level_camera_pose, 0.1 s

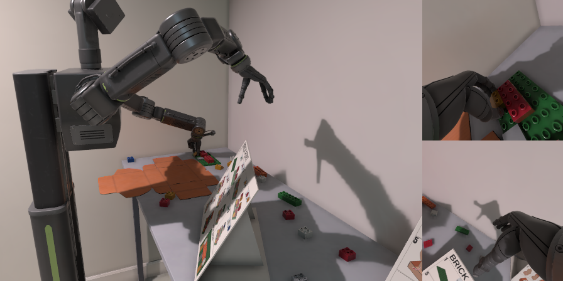R 141 161 1057, 0 100 0, 97 0 26, 81, tips 13 -10 103, 18 89 104, 3 90 105, -11 90 102, -24 88 86. L -82 547 1691, 0 100 1, 34 1 -94, 29, tips 12 -17 104, 20 -59 105, 6 -59 105, -9 -36 47, -19 -35 42. Base. Camera 570, 0 27 96, 100 0 0
R535540514500600500597500526081t500500500i500500500m500500500r500500500l500500500 L479637673500600501534501406029t500500500i500500500m500500500r500500500l500500500 B500500500

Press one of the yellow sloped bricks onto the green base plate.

L479635672500600501533501406034t500504500i500496500m500497500r500501500
